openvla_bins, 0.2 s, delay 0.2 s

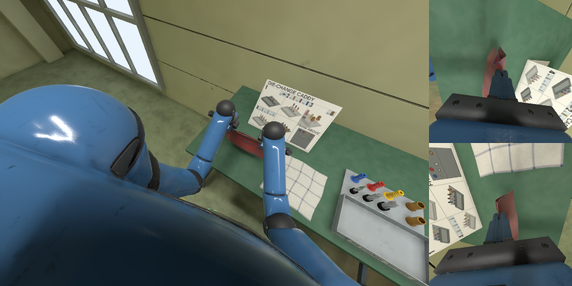R 257 13 766, 20 24 95, -51 85 -11, 3. L 90 -80 825, 20 24 95, 52 -85 11, 3. Base. Camera 839, 0 -54 -84

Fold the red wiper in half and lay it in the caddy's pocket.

159 141 115 128 128 127 0 160 141 115 128 128 128 0 128 128 128
